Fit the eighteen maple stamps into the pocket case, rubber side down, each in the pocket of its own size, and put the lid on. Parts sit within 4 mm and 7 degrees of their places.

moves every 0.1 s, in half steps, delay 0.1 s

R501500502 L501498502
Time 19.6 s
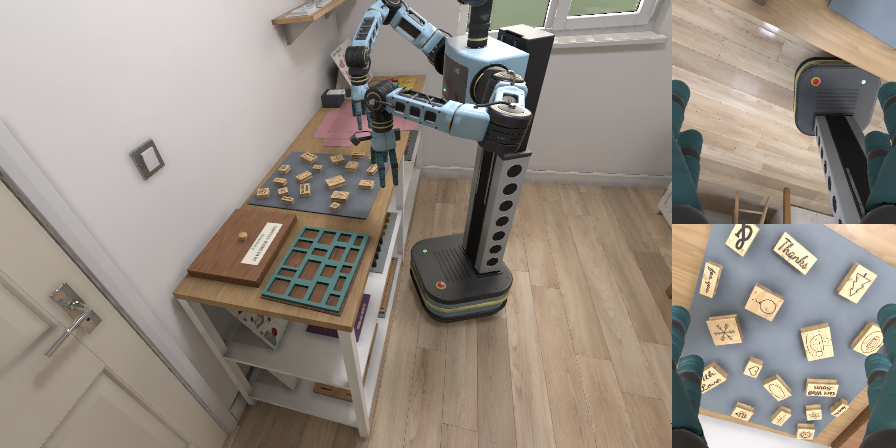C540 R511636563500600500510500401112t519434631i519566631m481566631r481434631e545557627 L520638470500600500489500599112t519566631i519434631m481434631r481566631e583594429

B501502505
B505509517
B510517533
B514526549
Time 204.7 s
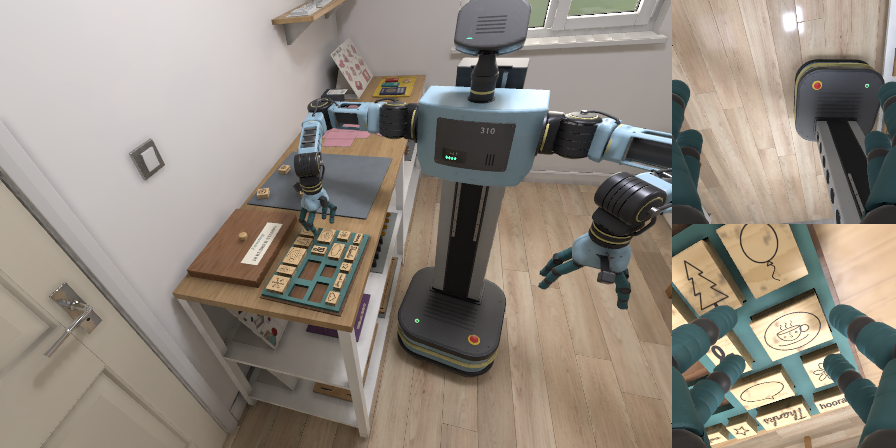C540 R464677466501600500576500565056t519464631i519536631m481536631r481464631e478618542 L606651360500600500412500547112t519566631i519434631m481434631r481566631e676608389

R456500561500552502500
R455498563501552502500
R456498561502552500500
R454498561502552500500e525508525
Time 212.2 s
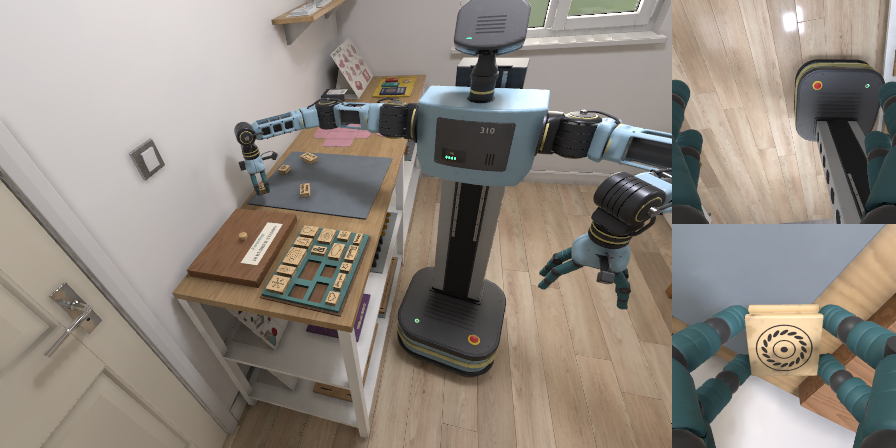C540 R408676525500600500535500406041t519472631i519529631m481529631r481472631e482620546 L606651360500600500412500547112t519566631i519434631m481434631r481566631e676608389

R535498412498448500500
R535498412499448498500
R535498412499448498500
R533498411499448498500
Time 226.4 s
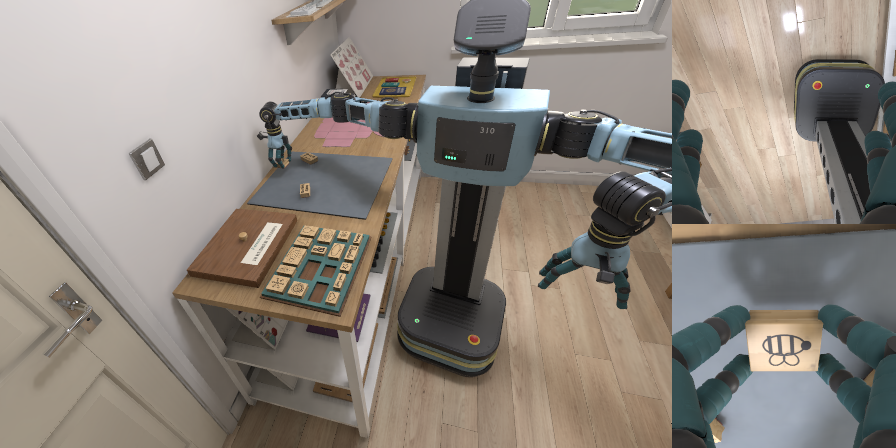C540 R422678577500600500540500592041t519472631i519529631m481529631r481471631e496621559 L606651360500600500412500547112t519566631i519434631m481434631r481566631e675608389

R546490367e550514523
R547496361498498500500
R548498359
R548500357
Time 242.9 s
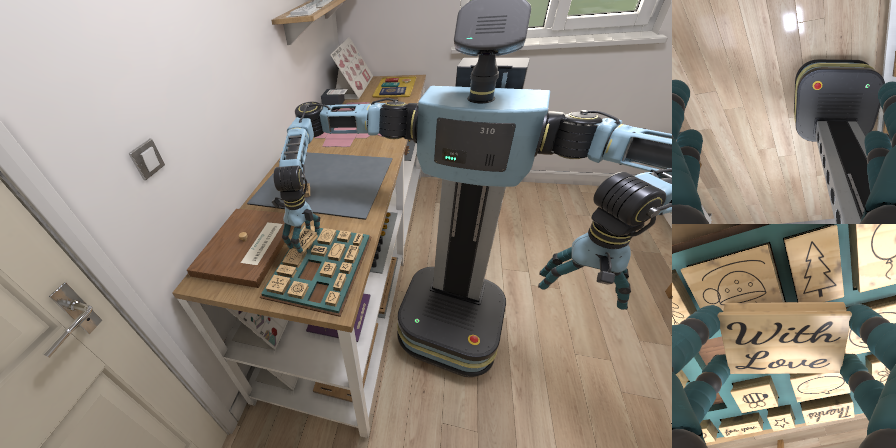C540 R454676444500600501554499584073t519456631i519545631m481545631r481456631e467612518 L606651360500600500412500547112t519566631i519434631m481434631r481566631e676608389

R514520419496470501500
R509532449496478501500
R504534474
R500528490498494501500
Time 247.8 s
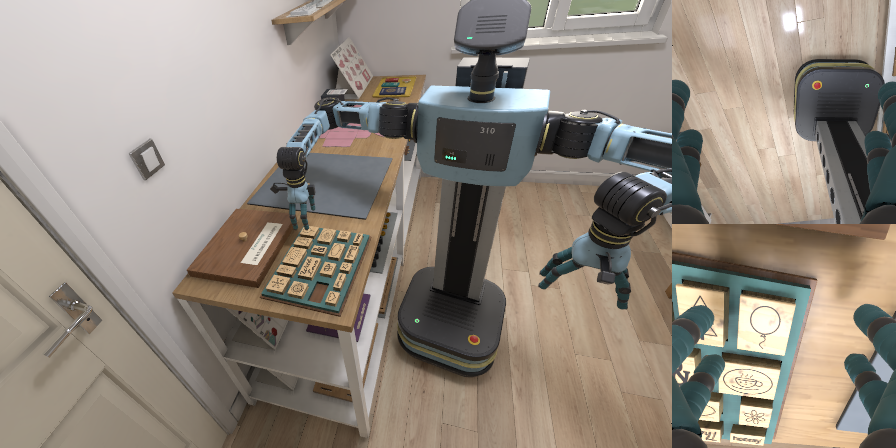C540 R452677478500600499516501599086t519449631i519551631m481551631r481449631e482620546 L606651360500600500412500547112t519566631i519434631m481434631r481566631e676608389

R489500650502486499500
R489500650502486500500e599514564
R489500650502484500500e594508552
R490500648502484500500e588506543
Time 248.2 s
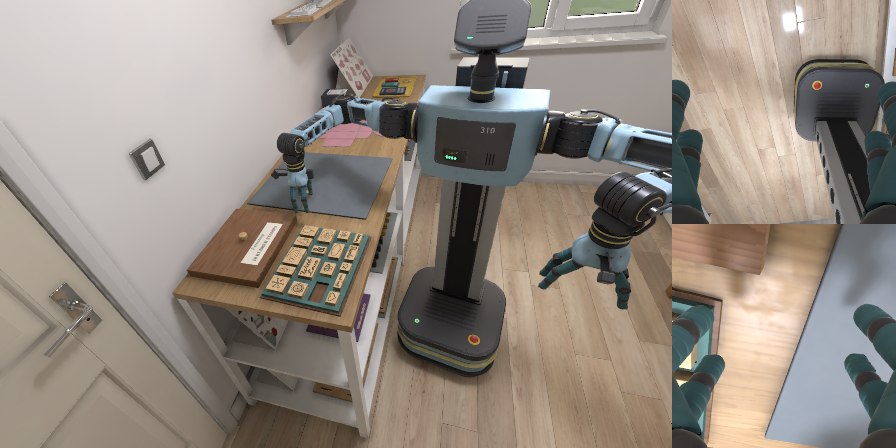C540 R450677504500600499507501600086t519449631i519551631m481551631r481449631e501623561 L606651360500600500412500547112t519566631i519434631m481434631r481566631e676608389

R489500642502486500500e578498534
R490500631502486500500e564496524
R492502615502488500500e551498517
R494504597502490499500e538498512
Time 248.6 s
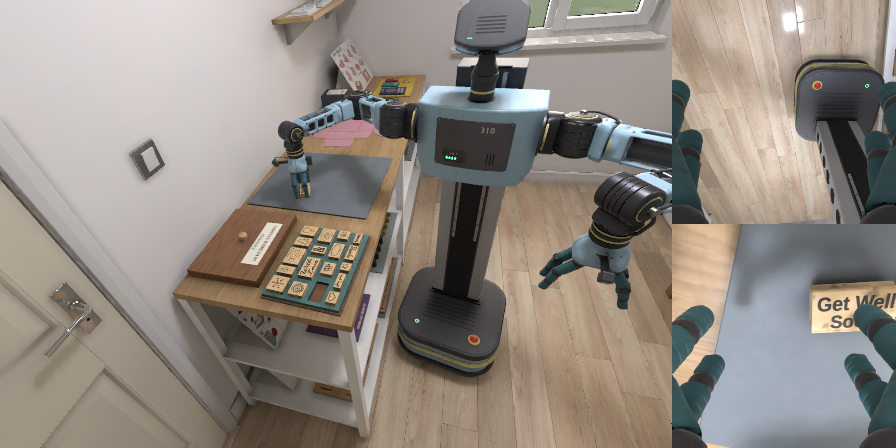C540 R448677523500600499500501600086t519449631i519551631m481551631r481449631e511623565 L606651360500600500412500547112t519566631i519434631m481434631r481566631e676608389

R497510571502494500500
R498514549502496500500
R499514527
hold
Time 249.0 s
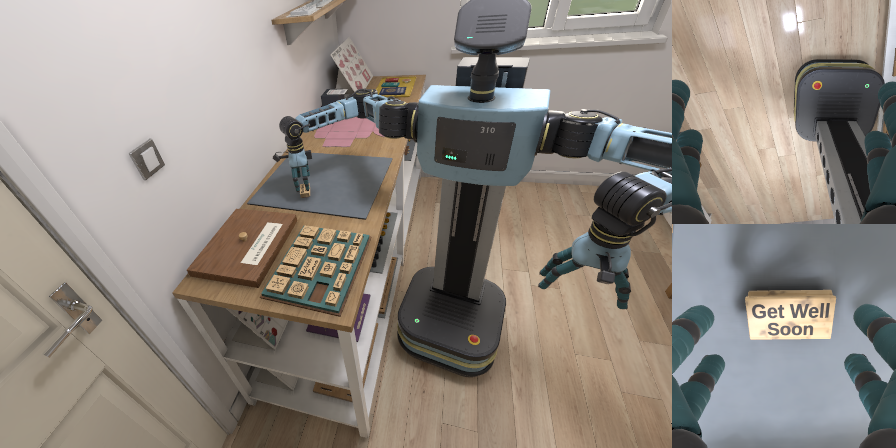C540 R447679534500600500496500600086t519449631i519551631m481551631r481449631e516623567 L606651360500600500412500547112t519566631i519434631m481434631r481566631e676608389

hold
hold
hold
R502510500t500503500i500497500m500497500r500503500
R502524499t500506501i500491501m500491501r500509501
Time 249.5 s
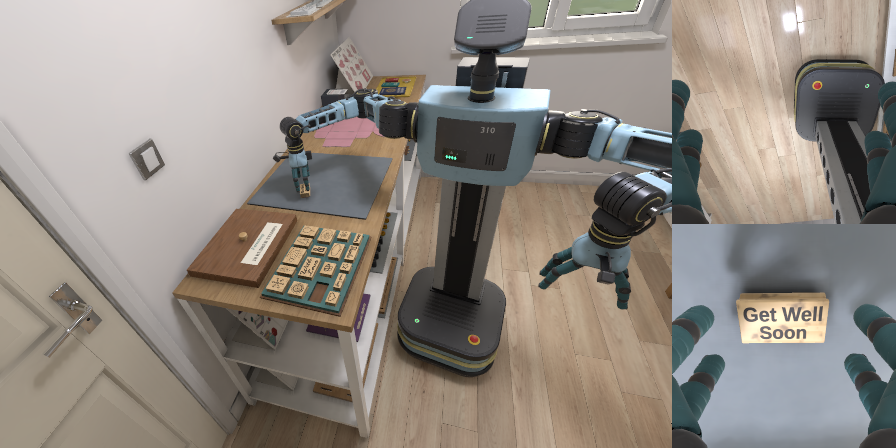C540 R447680535500600500496500600085t519449631i519551631m481551631r481450631e517623567 L606651360500600500412500547112t519566631i519434631m481434631r481566631e676608389

R502536499t500502500i500497500m500497500r500503500
R502538499t500506500i500492500m500491500r500508500
R502534500t500499499i500502499m500502499r500497499e496488501
R501528502t500498500e494484500
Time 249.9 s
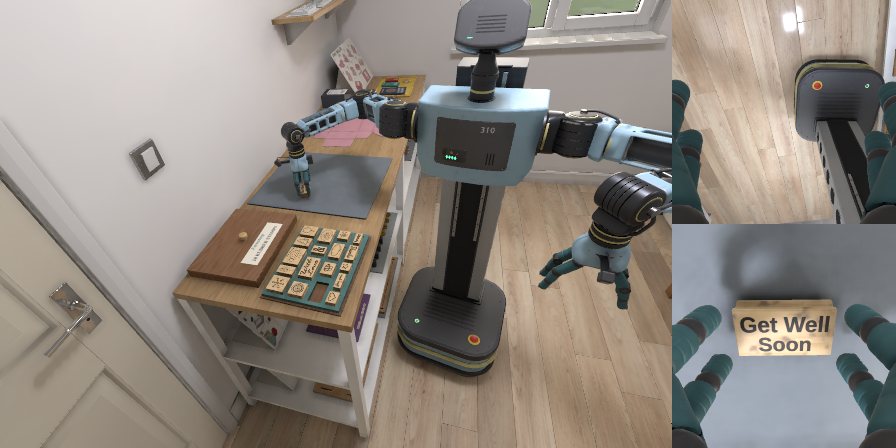C540 R447686535500600500496500600073t519455631i519544631m481544631r481456631e516623567 L606651360500600500412500547112t519566631i519434631m481434631r481566631e676608389

R501518502
Rr500498500
hold
hold
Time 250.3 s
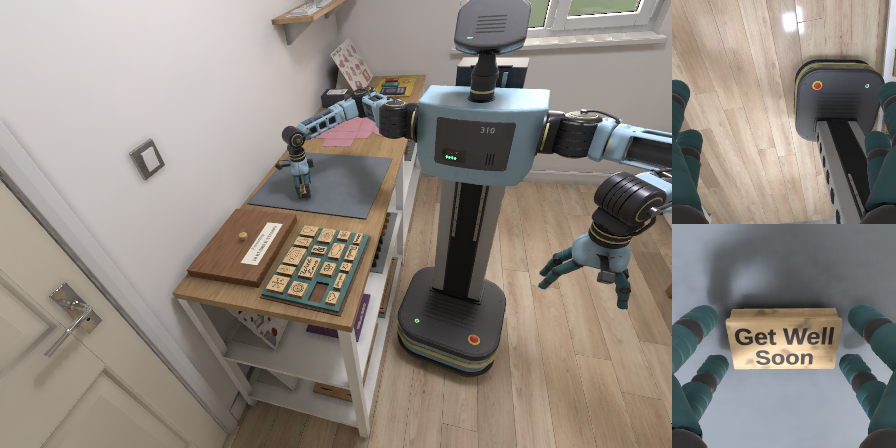C540 R447688535500600500496500600080t519452631i519547631m481547631r481452631e516622567 L606651360500600500412500547112t519566631i519434631m481434631r481566631e676608389

hold
R502500500t500505500i500494500m500494500r500505500e500490502
Re498484501
Ri500494500m500494500r500505500
Rt500505500i500494500m500494500r500505500
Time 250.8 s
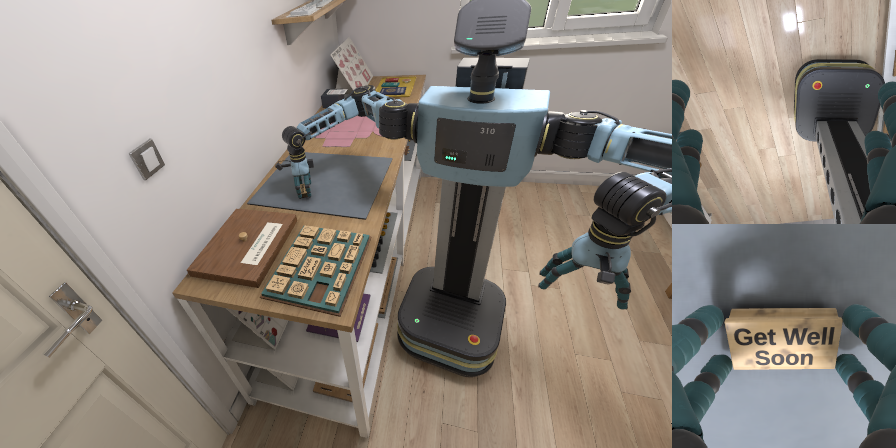C540 R447688535500600500496500600071t519456631i519543631m481543631r481456631e515621567 L606651360500600500412500547112t519566631i519434631m481434631r481566631e676608389

Rt500505500i500494500m500494500r500505500
R502498500t499500500i500499500m500499500r500501500
R502482500t500503500i500494500m500494500r500506500e496484499
R502462499t500507500i500487500m500487500r500512500
R502438490500502500500t500511500i500483499m500483499r500517499
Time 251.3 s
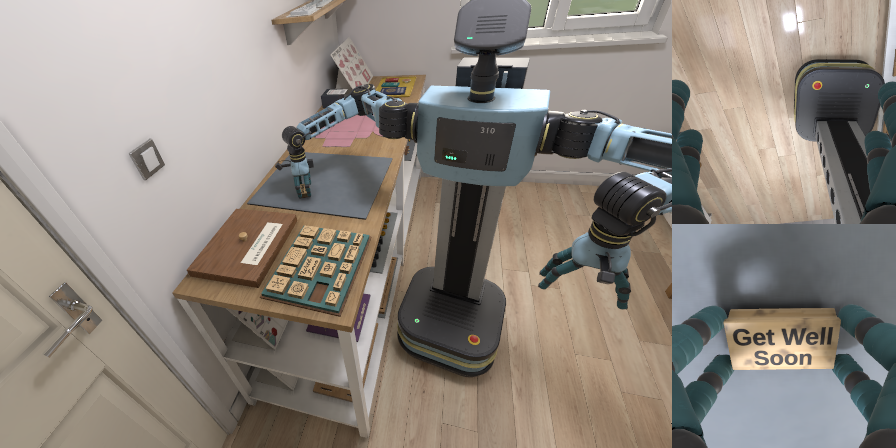C540 R447687535500600500496500600067t518457631i519540631m481541631r481458631e515618567 L606651360500600500412500547112t519566631i519434631m481434631r481566631e676607389

R504428474500504500500t500511499
R509438438500508500500e479486495
R514460403500510500500e462498488
R517482376500510500500e445502482
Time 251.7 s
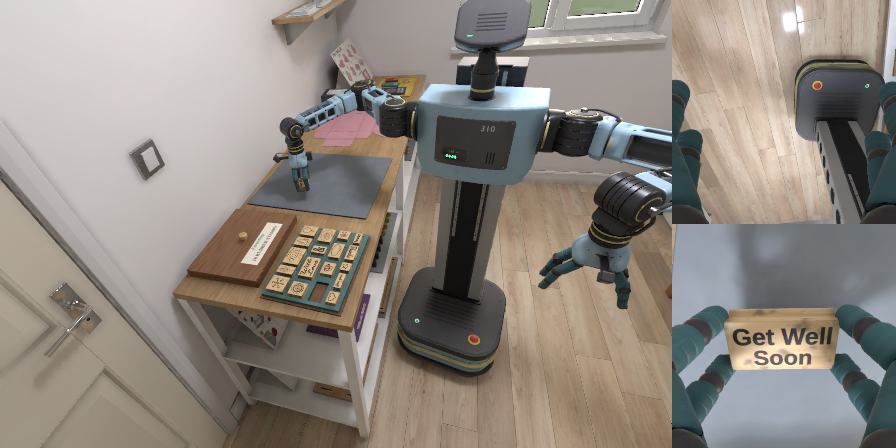C540 R448678531500600500498500600065t518458631i519539631m481540631r481458631e515615567 L606651360500600500412500547112t519566631i519434631m481434631r481566631e676607389

R518492362500512500500e430502474
R520498356498512500500e420500465
R520498355498512500500e409504452
R521498353498512500500e405502445
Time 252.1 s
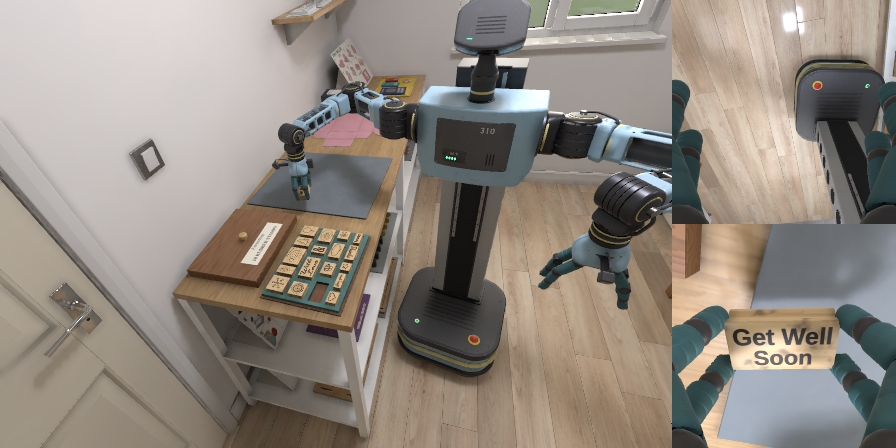C540 R450676510500600501504499600065t518459631i519539631m481540631r481459631e505615564 L606651360500600500412500547112t519566631i519434631m481434631r481566631e676608389

R522498355498512500500e403502434
R522500355498512500500e402502422
R522498355498512500500
R520498355498512500500
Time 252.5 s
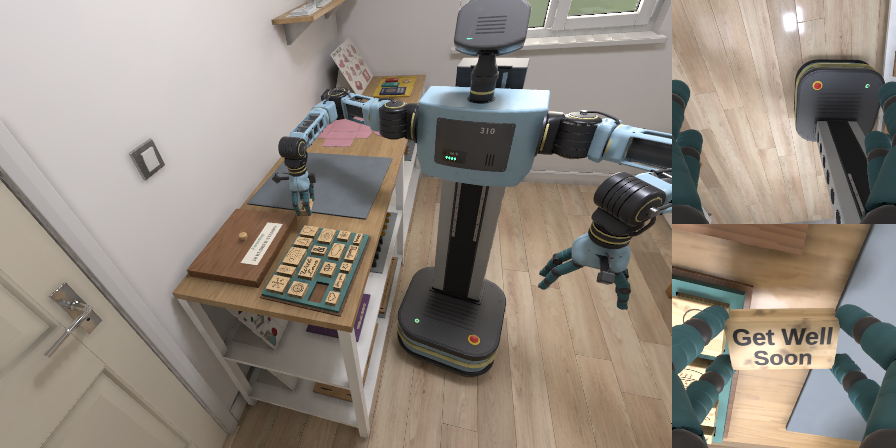C540 R453676484500600501512499599065t518459631i519539631m481540631r481459631e485616550 L606651360500600500412500547112t519566631i519434631m481434631r481566631e676608389

R520498355498512501500
R520498355498512501500
R521498353498512501500
R521498353498512500500
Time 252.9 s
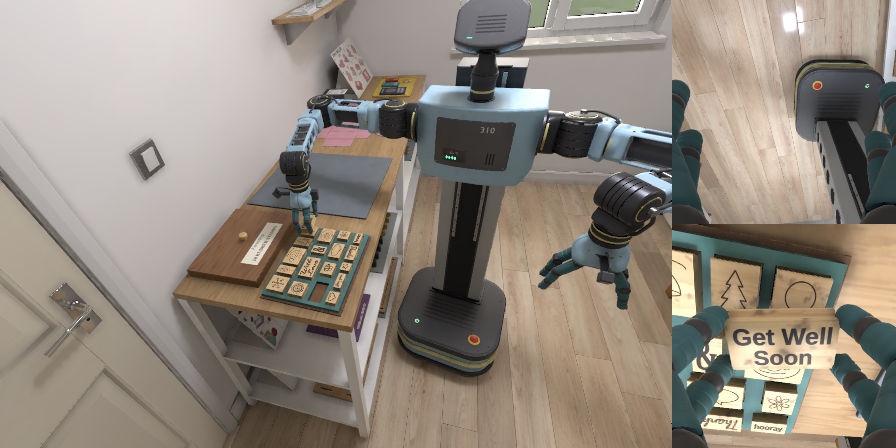C540 R456676464500600501518499598065t518459631i519539631m481540631r481459631e475614537 L606651360500600500412500547112t519566631i519434631m481434631r481566631e676608389

R521498353498512500500
R522500355498514501500
R522500355498514501500
R520498356498512501500
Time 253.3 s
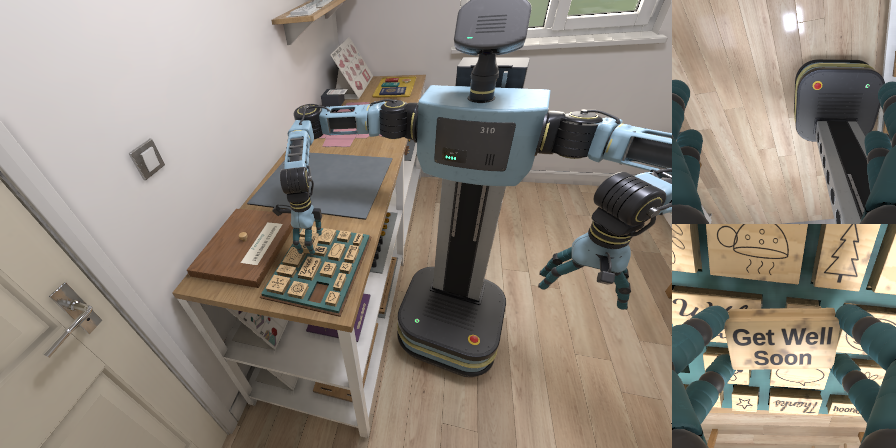C540 R459676440501600501525499597065t518459631i519539631m481540631r481459631e466613515 L606651360500600500412500547112t519566631i519434631m481434631r481566631e676608389

R519498358498512501500e500494360 Le500500500
R518500371498510501500e510494370
R516504387498510501500
R511516416498508501500
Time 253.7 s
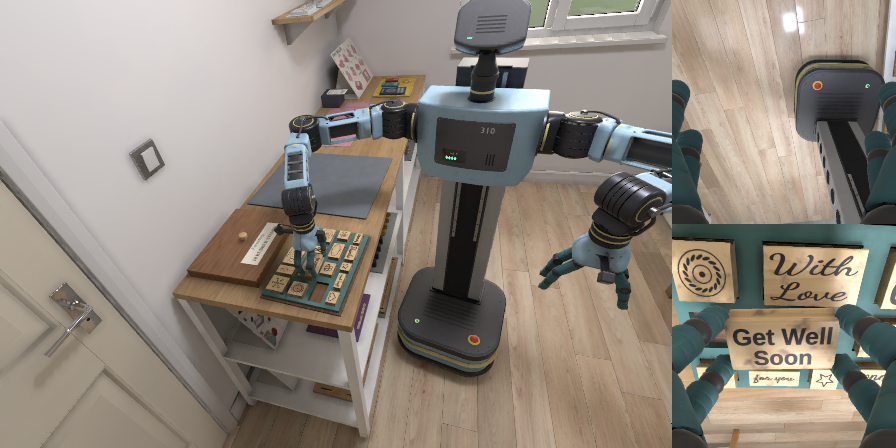C540 R462676417501600502531498595065t518459631i519539631m481540631r481459631e465613493 L606651360500600500412500547112t519566631i519434631m481434631r481566631e676608389

R505530446498506501500
R502536474
R498532491
R498520500
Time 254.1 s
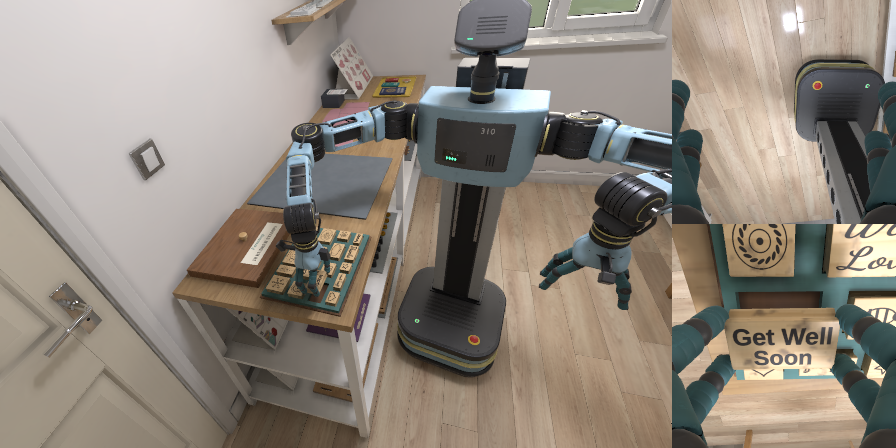C540 R464680406501600501535499594065t518459631i519539631m481540631r481459631e467614481 L606651360500600500412500547112t519566631i519434631m481434631r481566631e676608389

hold
R500502502498500501500
hold
R501498502
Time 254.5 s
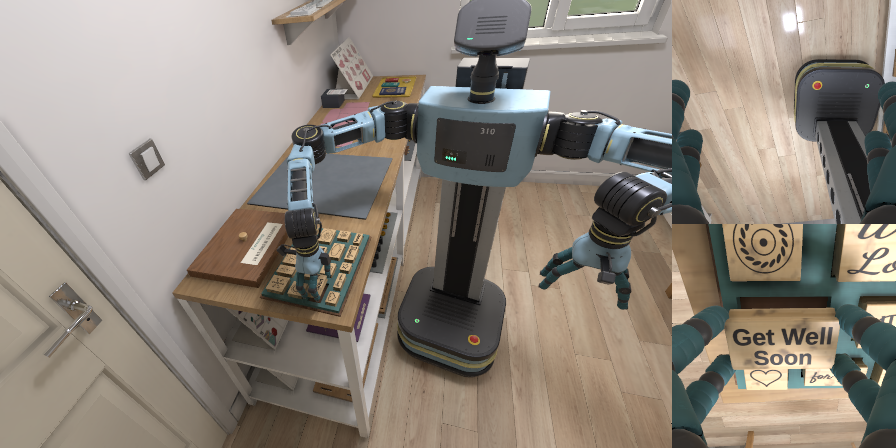C540 R464682405500600501535499594065t518459631i519539631m481540631r481459631e467615481 L606651360500600500412500547112t519566631i519434631m481434631r481566631e676608389

hold
hold
R501506502
R501514504500502500500
R501520504
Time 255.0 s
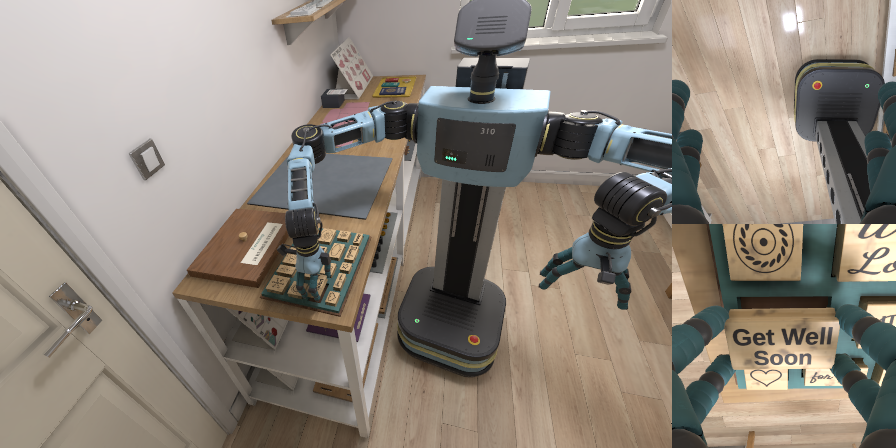C540 R464683405500600500535500594065t518459631i519539631m481540631r481459631e467615481 L606651360500600500412500547112t519566631i519434631m481434631r481566631e676608389

R501522502
R501522502
R501520502
R501514502
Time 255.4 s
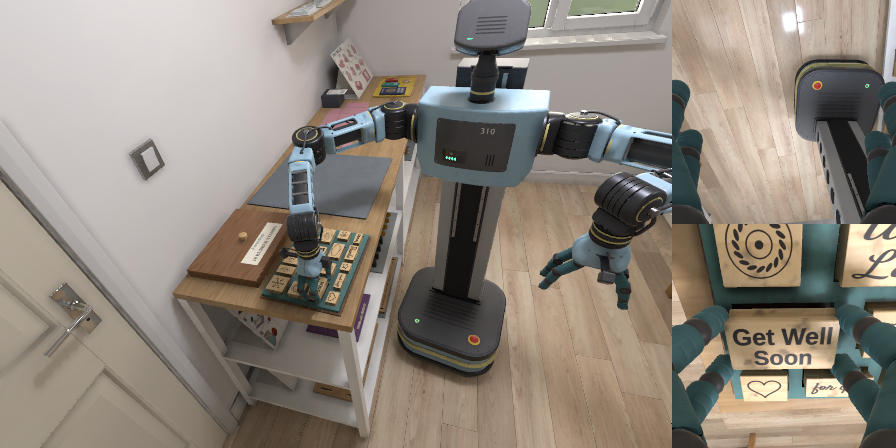C540 R464687406500600500536500593065t518459631i519539631m481540631r481459631e467617481 L606651360500600500412500547112t519566631i519434631m481434631r481566631e676608389

hold
hold
hold
hold
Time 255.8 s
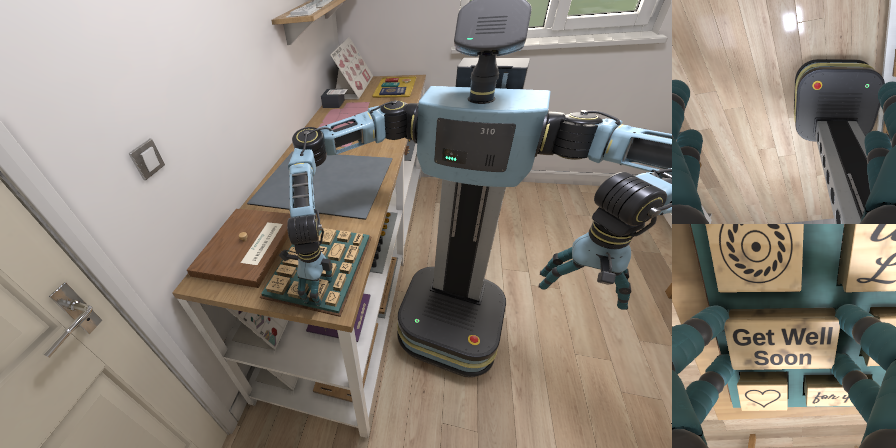C540 R464688406500600500536500593066t518458631i519540631m481540631r481458631e467617481 L606651360500600500412500547112t519566631i519434631m481434631r481566631e676608389

Rt500505500i500492500m500492500r500508500
Rt500499500i500499500m500499500r500500501
Rt500498500i500502500m500502500r500498500
Rt500496500i500504500m500504500r500496500
Rt500496500i500505500m500505500r500496500
Rt500497500
Rt500499500i500503500m500503500r500499500
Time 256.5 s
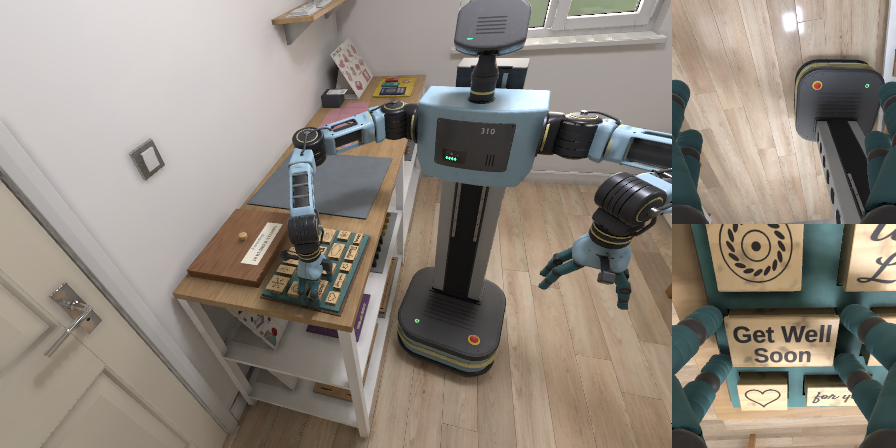C540 R464688406500600500536500593075t518453631i519545631m481545631r481453632e467617481 L606651360500600500412500547112t519566631i519434631m481434631r481566631e676608389

hold
R501496502
R501492502
R501482502
R500466502
R500450502
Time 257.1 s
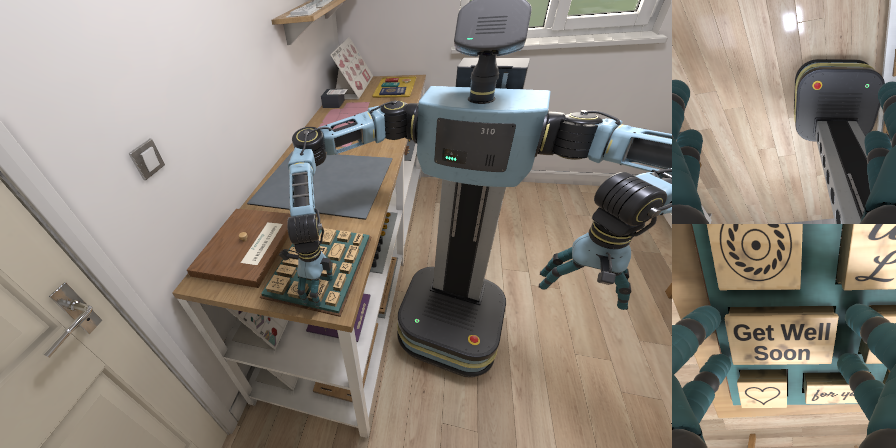C540 R464687406500600500536500593076t518453631i519546631m481546631r481454632e467616481 L606651360500600500412500547112t519566631i519434631m481434631r481566631e676608389

R500440502
R501436502
R502438500
R501452502
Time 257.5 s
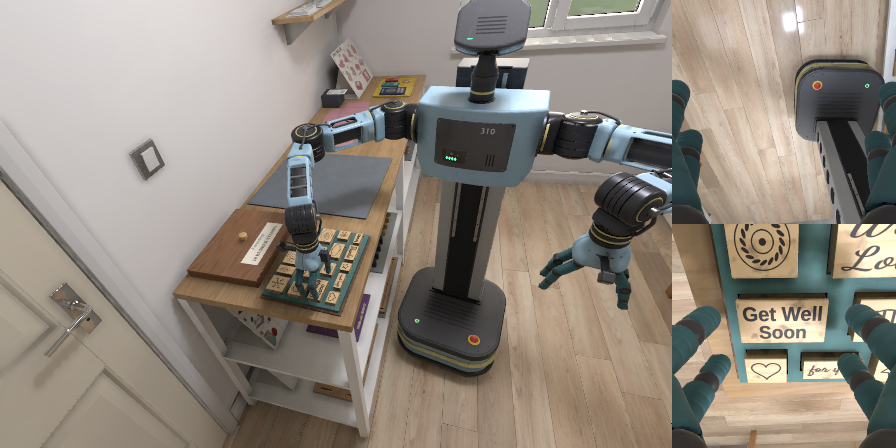C540 R464679406500600500536500593076t518453631i519546631m481546631r481454632e467614482 L606651360500600500412500547112t519566631i519434631m481434631r481566631e676608389

R502470500
hold
hold
hold
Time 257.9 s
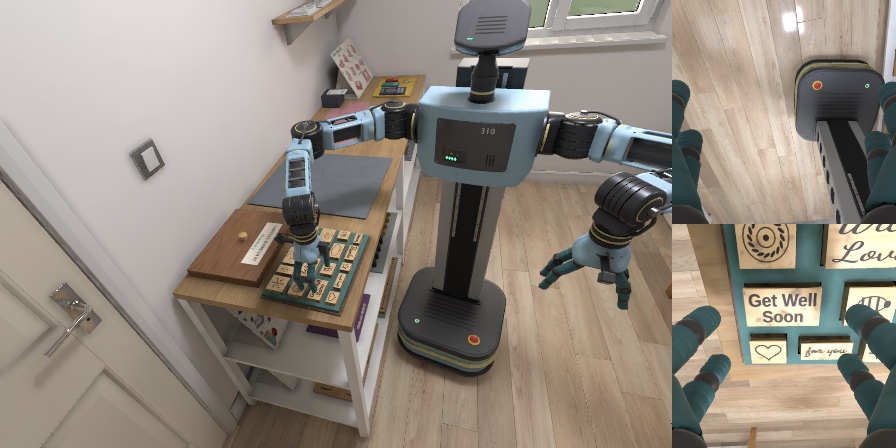C540 R464673406500600500536500593076t518453631i519546631m481546631r481454632e467612482 L606651360500600500412500547112t519566631i519434631m481434631r481566631e676608389

hold
R483498518t500512500i500489500m500489500r500510500
R465498534
R441498553500498500500t500512500i500489500m500489500r500510500
R425498568t500512500i500488500m500488500r500511500
